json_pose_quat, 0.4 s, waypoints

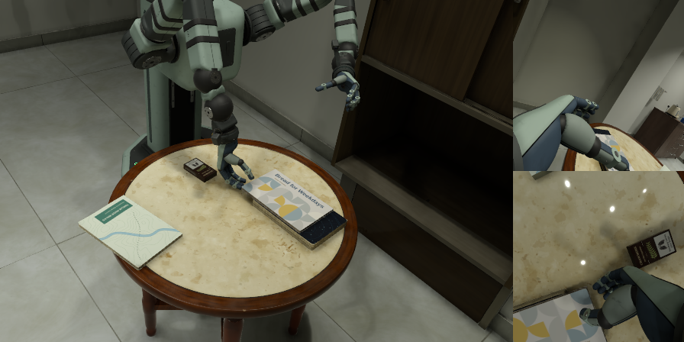R 525 -190 582, 77 33 -55, -50 -23 -84, 37, tips 13 16 104, 18 63 105, 4 67 106, -11 64 102. L 535 89 757, 10 -99 -13, -99 -9 -7, 81, tips 13 10 103, 18 -89 104, 3 -89 105, -11 -90 102. Camera 1217 -830 1340, -57 56 -61, 64 76 10
{"right": {"position": [0.525, -0.190, 0.582], "rotation": [0.397, -0.738, 0.478, -0.263], "gripper": 0.037, "thumb": [0.013, 0.016, 0.104], "index": [0.018, 0.063, 0.105], "middle": [0.004, 0.067, 0.106], "ring": [-0.011, 0.064, 0.102]}, "left": {"position": [0.535, 0.089, 0.757], "rotation": [0.425, 0.540, -0.523, 0.505], "gripper": 0.081, "thumb": [0.013, 0.010, 0.103], "index": [0.018, -0.089, 0.104], "middle": [0.003, -0.089, 0.105], "ring": [-0.011, -0.090, 0.102]}}

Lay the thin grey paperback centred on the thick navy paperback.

{"right": {"position": [0.523, -0.155, 0.588], "rotation": [0.359, -0.664, 0.578, -0.311], "gripper": 0.041, "thumb": [0.013, 0.015, 0.104], "index": [0.018, 0.064, 0.106], "middle": [0.002, 0.072, 0.107], "ring": [-0.011, 0.063, 0.102]}, "left": {"position": [0.535, 0.090, 0.757]}}
